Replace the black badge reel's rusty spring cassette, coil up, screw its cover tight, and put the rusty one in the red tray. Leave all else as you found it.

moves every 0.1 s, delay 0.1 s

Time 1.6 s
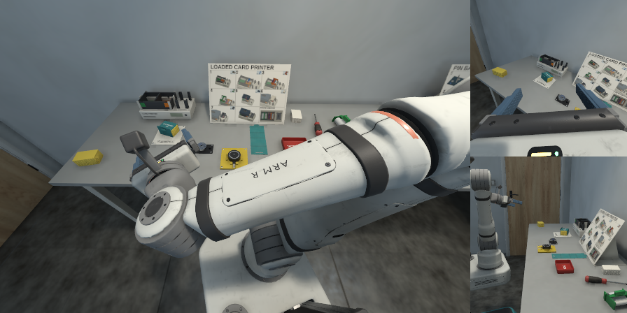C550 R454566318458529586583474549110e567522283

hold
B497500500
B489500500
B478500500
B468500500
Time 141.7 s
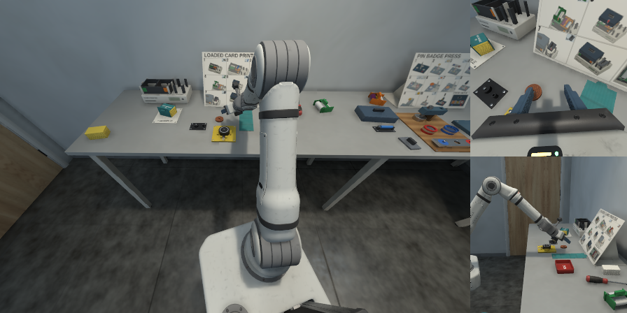C550 R482626443453562563580500559062e519530333

R483507497500497501500
hold
hold
hold
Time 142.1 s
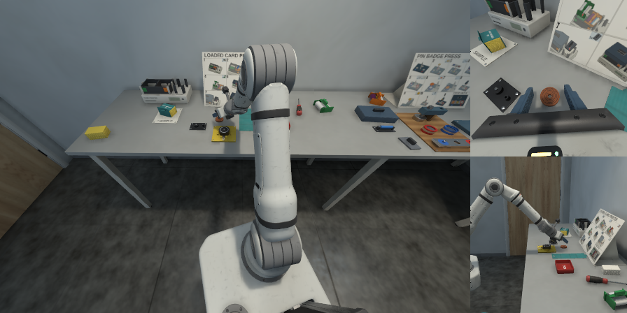C550 R473629442450561561577500563062e515532335

hold
R498508502
R496515504
R497517504
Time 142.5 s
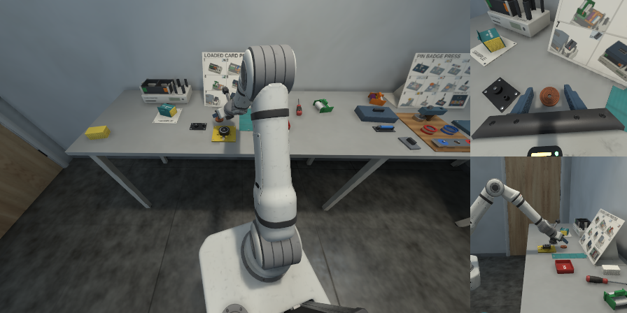C550 R472631442450561561577500563062e515532336

R499513501
R500510499
R500508500
R500504500
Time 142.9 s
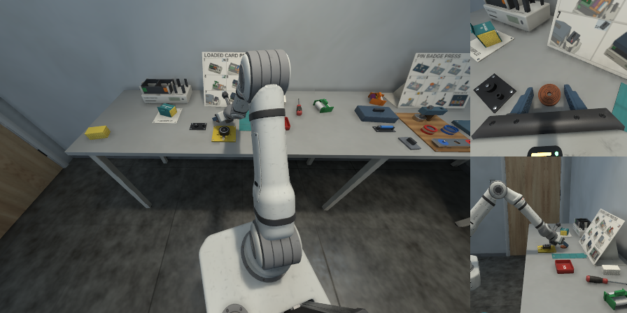C550 R472636443450561561577500563062e514535340

hold
hold
R500500500500500499460
R500500500500500499460
R500500500500500500460
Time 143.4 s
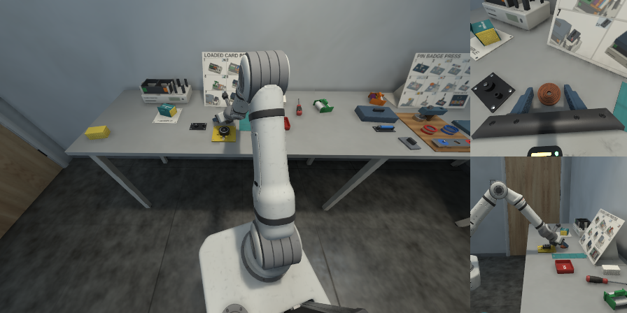C550 R472637443450561561577500563062e514536340

R500500500500500500460
R500500500500500500460
R500500500500500500490
R500500500500500500490
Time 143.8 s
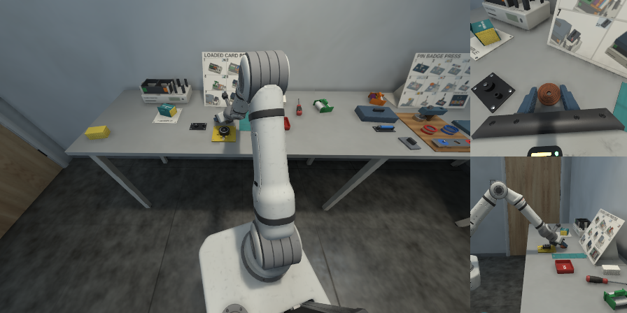C550 R472637443450561561577500563046e514536340

R500500500500500500490
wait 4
R501488499500501500500
R504476499
R518464495500503500500
R534462491500506500500
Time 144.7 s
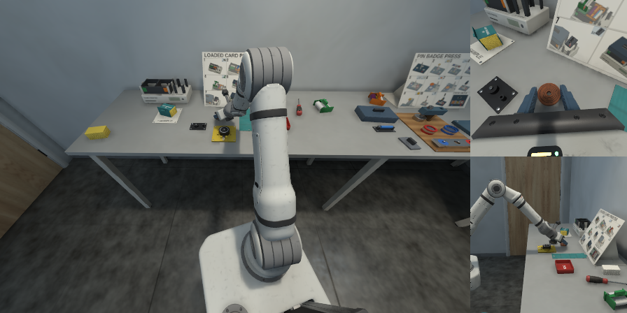C550 R473631443451561562578500562046e515533338

R549466487500509500500
R557475485500511500500
R563483484500512500500
R565487484500512500500
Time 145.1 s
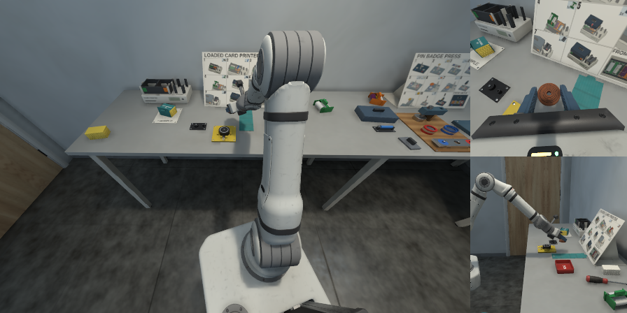C550 R494618438459561568586500551046e522525325

R565492483500513500500
R565496483500513499500
R565499483500513499500
R566501484500513500500
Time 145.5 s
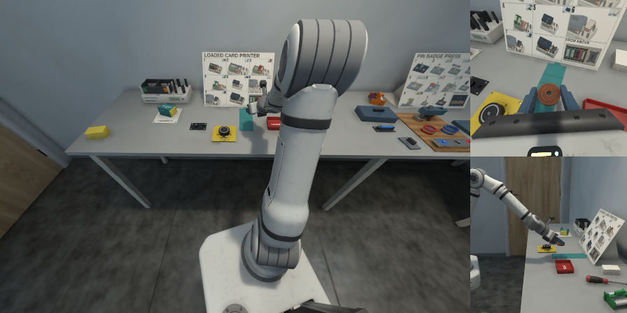C550 R521615431472561574594500535046e529520316

R566505484499512500500
R564508484499511500500
R557509485500508499500
R547510488500506499500
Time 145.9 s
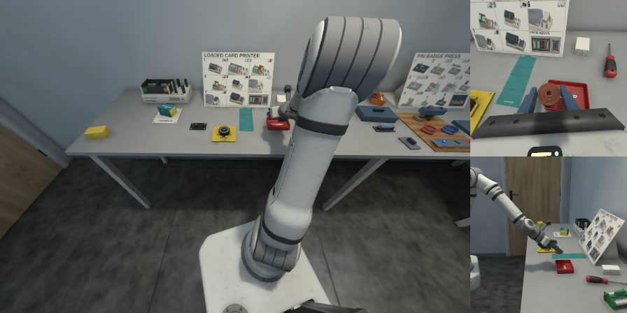C550 R548617425484562577598501520046e535519312

R527507493
R510503498
hold
hold
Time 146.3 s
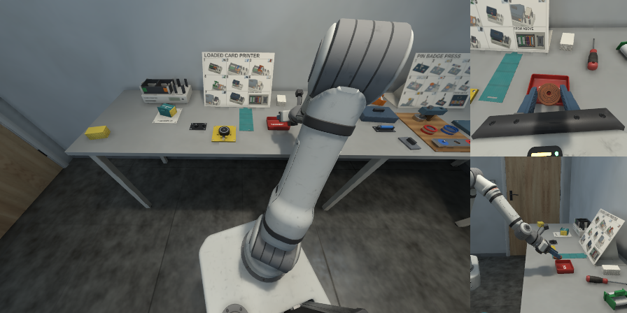C550 R558619422487562578599500516046e540520312

hold
R497508514
R494516526
R494525528
R496526518
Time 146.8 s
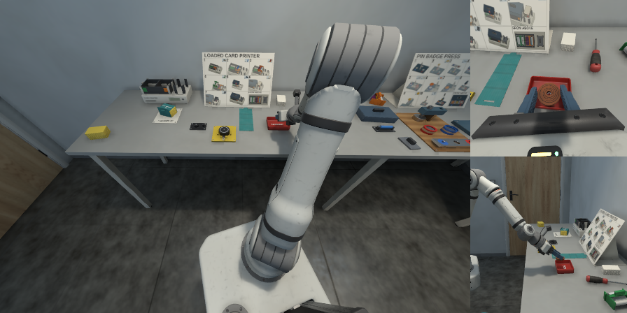C550 R557623428487562578599500516046e541522317

R498522509
R499517504
R500513500
R500511499
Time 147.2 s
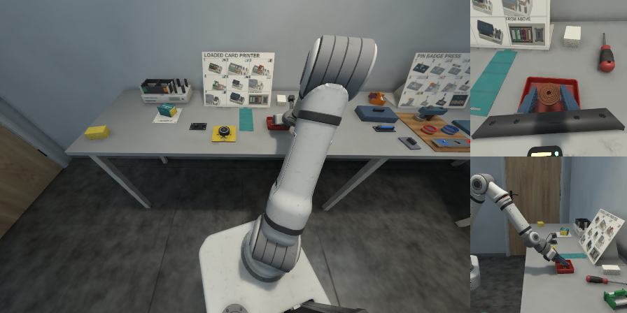C550 R555632433488561578599500516046e543527326

R500508500
R500506499
R500504499
hold
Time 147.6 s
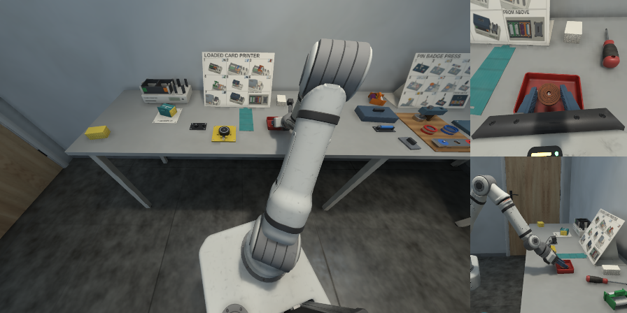C550 R555636433488561578599500516046e543528328

hold
R500501500499500500510
R500501500499500500508
hold
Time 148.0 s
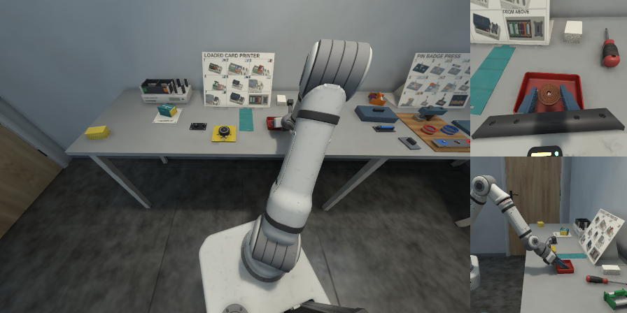C550 R555636433488561578599500516046e543529329

hold
hold
hold
R500495500
R501487500
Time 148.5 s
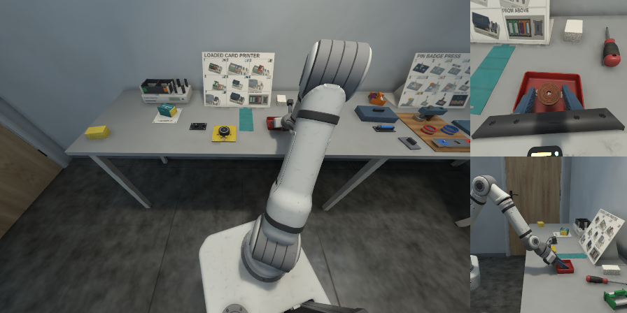C550 R555636433488562578599500516054e543529329

R501480500
R501477500
R500473496501500500500
R499468489
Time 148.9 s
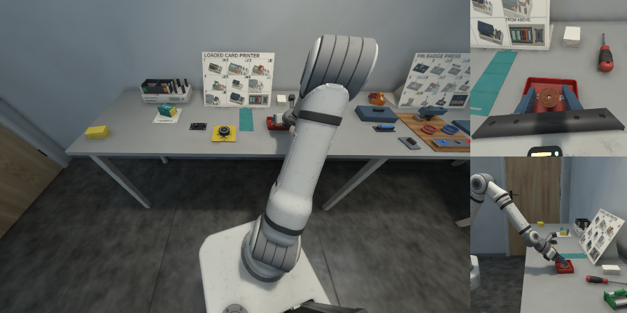C550 R556629433488562578599500516054e542526324

R499463480
R499460472
R499464469500501500500
R499470474
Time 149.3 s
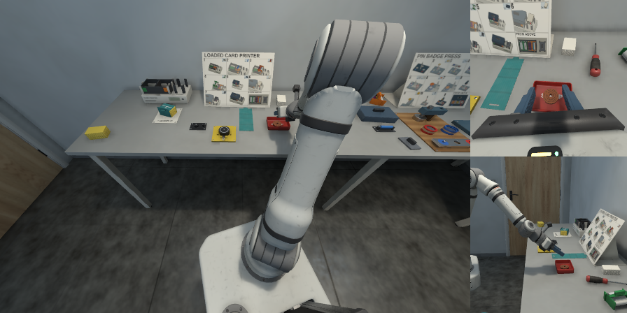C550 R555615425487561578599500516054e538519311

R499481484
hold
R500499499
hold
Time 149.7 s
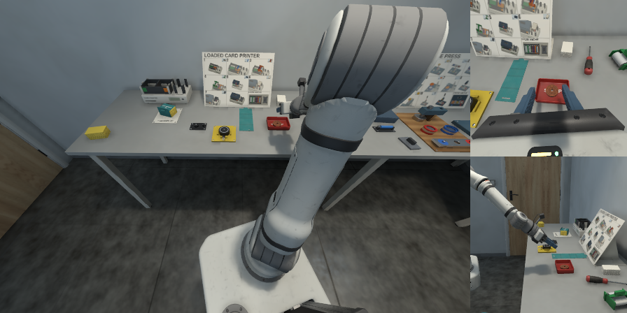C550 R555606418488561578599500515054e534515300

hold
hold
hold
hold
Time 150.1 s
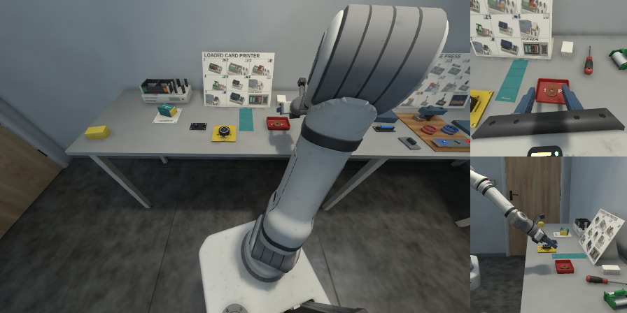C550 R555606418488561578599500515054e534515300

hold
hold
hold
hold
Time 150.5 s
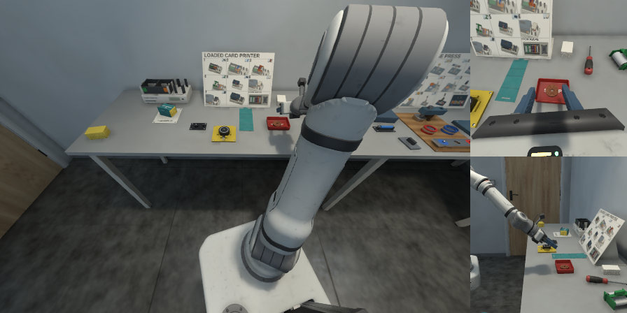C550 R555606418488561578599500515054e534515301

done
